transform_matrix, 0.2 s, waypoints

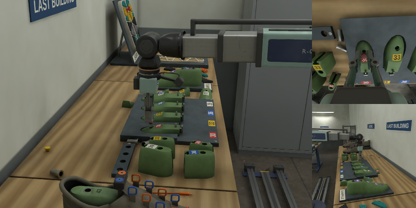R 667 -96 67, -1 0 -100, 0 -100 0, 15. Camera 547 1041 517, 8 -94 -34, -100 -9 2
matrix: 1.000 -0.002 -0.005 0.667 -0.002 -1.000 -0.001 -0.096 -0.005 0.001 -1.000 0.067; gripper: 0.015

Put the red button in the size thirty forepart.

matrix: 1.000 0.007 0.002 0.668 0.007 -1.000 -0.007 -0.095 0.002 0.007 -1.000 0.053; gripper: 0.000
